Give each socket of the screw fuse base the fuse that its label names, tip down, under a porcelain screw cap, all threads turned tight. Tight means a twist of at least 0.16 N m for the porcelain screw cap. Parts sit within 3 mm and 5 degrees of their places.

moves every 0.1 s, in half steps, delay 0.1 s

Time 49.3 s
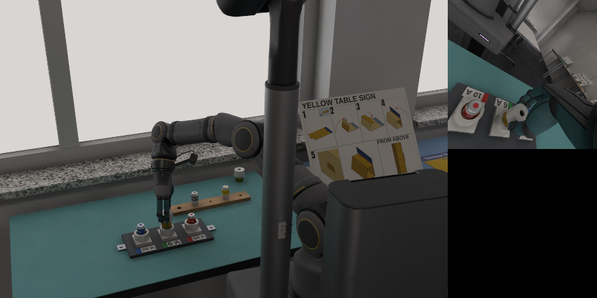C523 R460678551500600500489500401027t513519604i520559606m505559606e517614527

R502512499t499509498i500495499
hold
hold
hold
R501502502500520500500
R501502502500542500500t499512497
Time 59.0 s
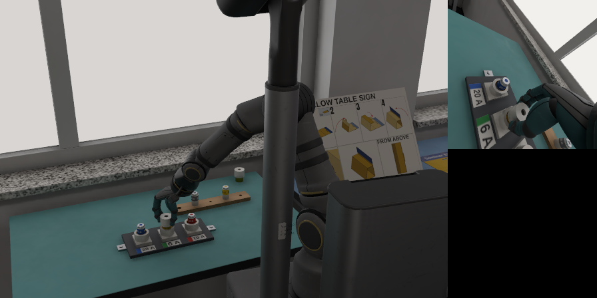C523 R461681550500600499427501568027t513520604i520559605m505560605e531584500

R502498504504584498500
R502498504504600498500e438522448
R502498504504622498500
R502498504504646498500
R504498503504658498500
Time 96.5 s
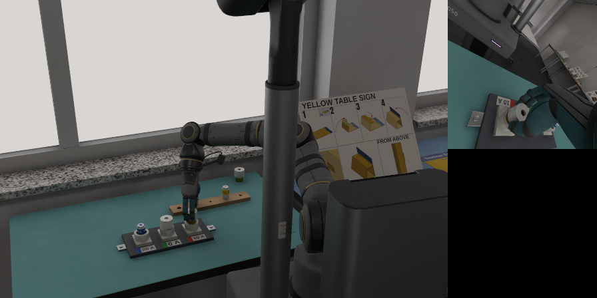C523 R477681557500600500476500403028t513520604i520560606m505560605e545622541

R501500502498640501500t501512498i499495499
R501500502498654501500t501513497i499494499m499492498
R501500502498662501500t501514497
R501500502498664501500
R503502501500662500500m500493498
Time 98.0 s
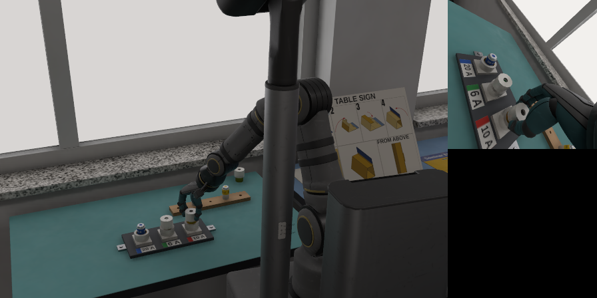C523 R477681557500600499430500571027t513520604i521560606m506560605e539582500

R504500504502546499500e447504448
R504500504501546497500
R503500505501546497500
R503500505501562497500
R503500505500594496500
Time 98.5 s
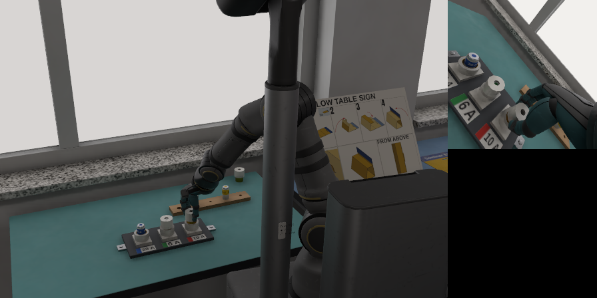C523 R477681557499600499455501589027t513520604i521560606m506560605e530582491

R503500505503626496500
R504498504503648496500
R504500504503658496500
R505500502503662496500
R504500500500664496500
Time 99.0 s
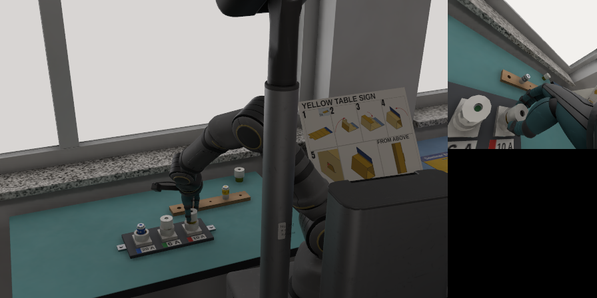C523 R477681557498600499530501595027t514518605i520558605m506558605e515589484

R504500498498664496500t500516496i499497499m500496499
R504502498496656497500i499498499
R503502496496642497500
R503502496496618497500
R501500497496588497500t503516496
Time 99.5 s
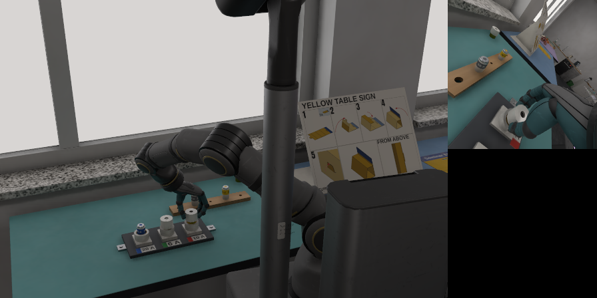C523 R477681558498600501598501520027t511518605i520557605m506558606e499606493

R502500499496556497500t502509498i500498499m500497499
R502500499496526497500t500501500i500499500m500499500
R504500498497494499500t500498500i500501500m500501500
R502500499497462499500t500498500
R502500499500428500500t500498500i500502500m500502500
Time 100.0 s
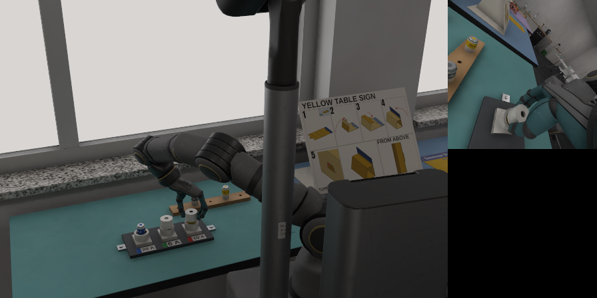C523 R477681558500600500598500482030t511517605i520558605m506560606e498613500

R502500499500394500500t500498500i500503500m500503500
R502498499500368500500t500495500i500506500m500506500
R502498499500354500500t501497500
R501498497500346500500i500504500
R499500498500344500500t501500500
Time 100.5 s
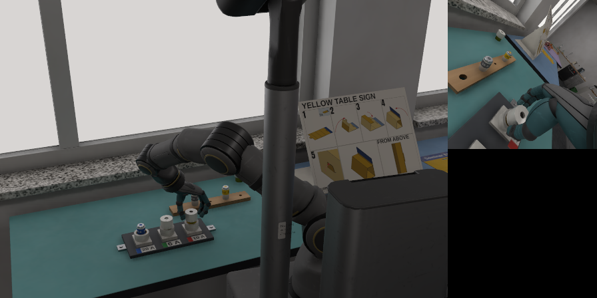C523 R477681558499600500584501554041t512512605i520565605m506566606e505598487

R498500496500342500500
R500502496502342499500
R500502496502352499500
R502502495500372500500
R500500496498392501500
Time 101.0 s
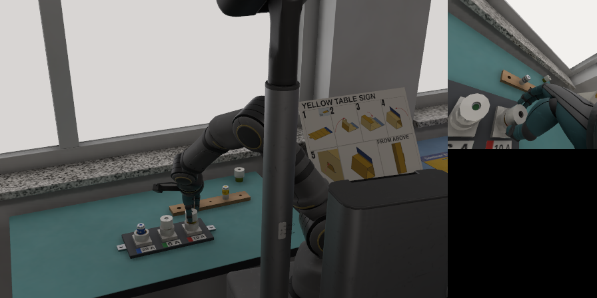C523 R477681558500600500507500600041t512512605i520566605m506566606e518587484

R501500497498406501500
R500498500501420502500
R502496504501434502500
R502496504502446504500
R502496504501452502500
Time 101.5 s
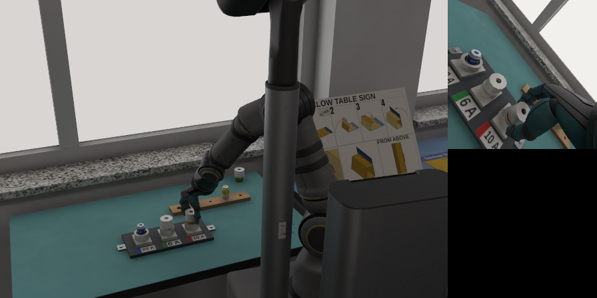C523 R477682557501600499447501585041t512512605i520566605m506566606e531582493

R501496502501454502500
R501496502501454502500e565508559
R501496502501452502500
R501498502499438503500e584528578
R499496503499420503500
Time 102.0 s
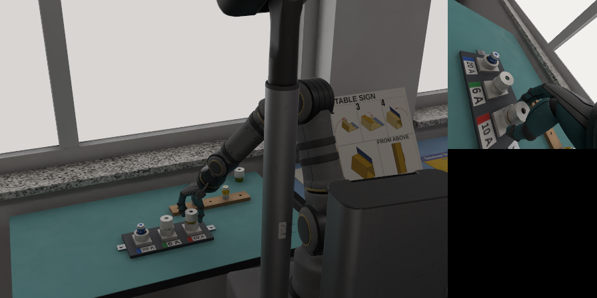C523 R477682557501600500423501564041t512512605i520566605m506566606e543583504

R497494504499404503500
R498490505500384504500
R500490504500368504500
R504492507500354504500
R504496507499348503500
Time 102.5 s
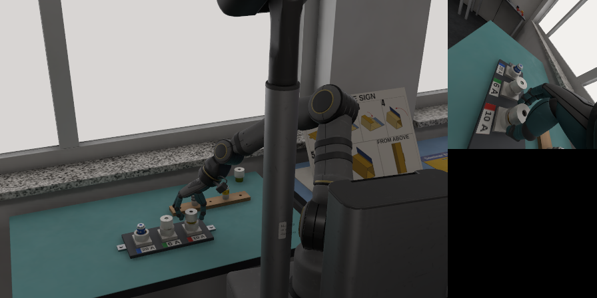C523 R477682556502600500400502505041t512512605i520566605m506566606e561596524

R504502504499344503500
R505504502498344501500t500503500i500498500m500497499
R504506500497354499500t500506500i500495500m500494499
R504506498497370499500
R504504498498398496500t500505500i500496500m500495500
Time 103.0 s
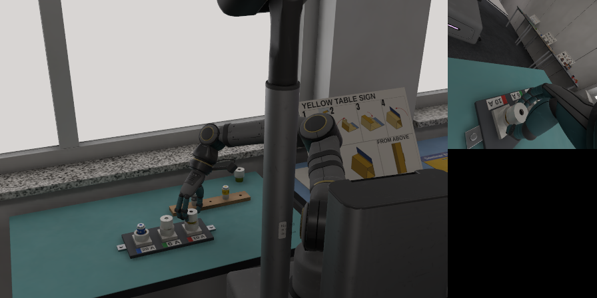C523 R477681558499600501442500419037t512514605i520564605m506564605e556618540

R504504498498426496500t500505500i500501500m500501500
R502502499501456497500t500505500i500501500m500501500
R502500499501476497500t500501500i500499500m500499500
Rt501506498i500496499m500495499
Rt501511497i499493499m500493498
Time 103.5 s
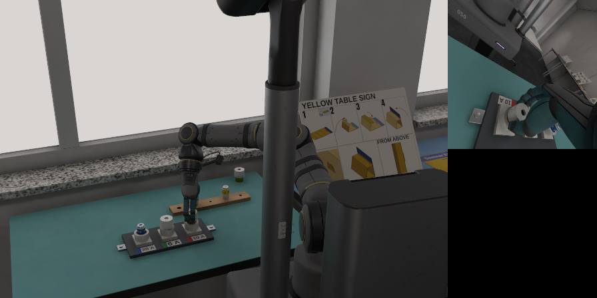C523 R477681557500600500488500401030t513519605i520562605m506562605e542624542

Rt500514496
Rm499494499
Ri500495499
hold
R500500500500510500500m500494498
R500500500500528500500
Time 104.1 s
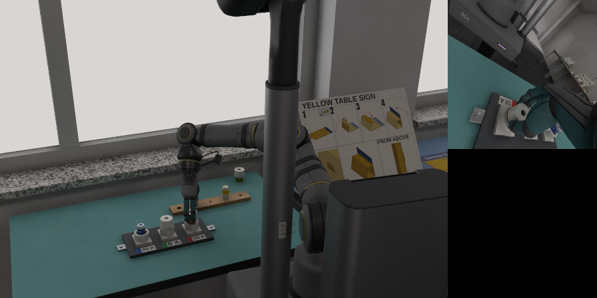C523 R477681557500600500489500401027t514520604i520560605m505560605e542624542

R500500500500554500500
R500500500500584500500e580472495
R500500500500612500500
R500500500500636500500
R500500500500650500500
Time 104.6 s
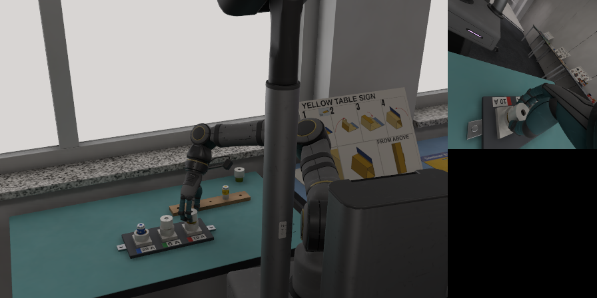C523 R477682557501600500446501416027t513520604i520560605m505560605e552621541

R501500502499658503500
R501500502499662503500
R501502502499662503500
R502502504501648502500
R502500504501618502500
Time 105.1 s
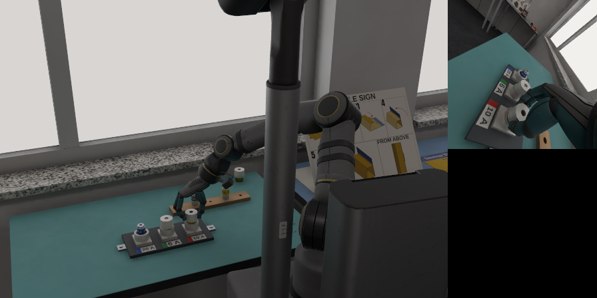C523 R477682557502600499400502504027t513520604i520559605m505560605e563600528

R503498505502588504500
R503498505501566502500
R503500505503556501500
R503500505502552499500
R503500505502550499500
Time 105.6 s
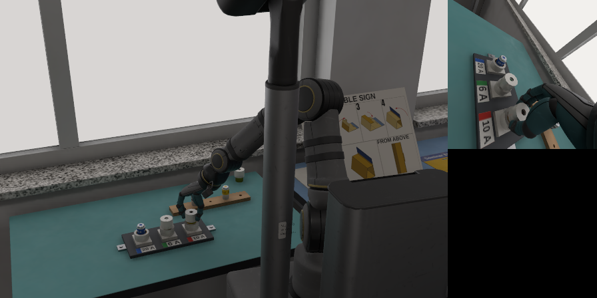C523 R477682557500600499419501559027t513521604i520560605m505561605e545583506

R503500505500550500500e434490435
R503500505500548500500
R503500505500546500500
R503498505502546499500
R503498505502546499500e448504450
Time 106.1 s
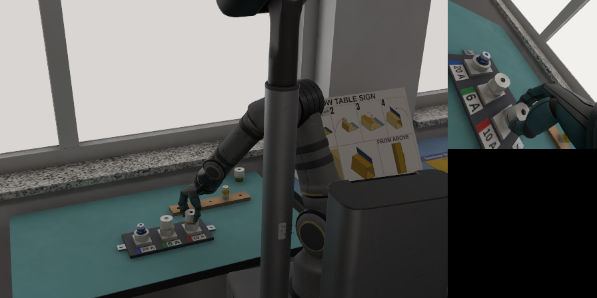C523 R477682557499600499440500580027t513521604i520560605m505561605e535582497

R503498505501546497500
R503500505501550497500
R503500505501576497500
R504500507503610496500
R504498507503640496500
